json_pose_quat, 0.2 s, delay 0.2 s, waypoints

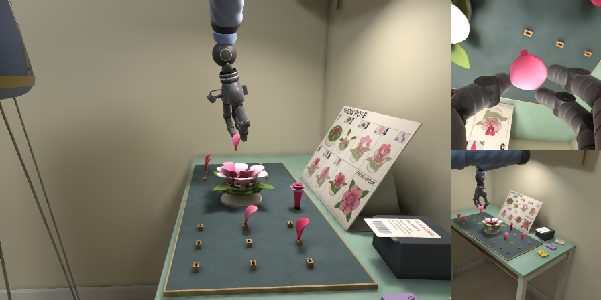R 784 45 987, 22 11 -97, -2 99 11, 34, tips 0 -28 177, 15 33 178, -15 23 177. Base. Camera 436 -926 1174, 28 93 -23, 96 -29 -2
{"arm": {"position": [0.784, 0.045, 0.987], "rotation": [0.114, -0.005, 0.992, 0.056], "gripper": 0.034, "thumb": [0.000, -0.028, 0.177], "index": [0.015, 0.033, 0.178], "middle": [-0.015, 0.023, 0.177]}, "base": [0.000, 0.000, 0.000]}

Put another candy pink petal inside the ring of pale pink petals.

{"arm": {"position": [0.775, -0.010, 0.996], "rotation": [0.093, -0.150, 0.982, 0.070], "gripper": 0.019, "thumb": [0.000, -0.022, 0.175], "index": [0.015, 0.023, 0.176]}}
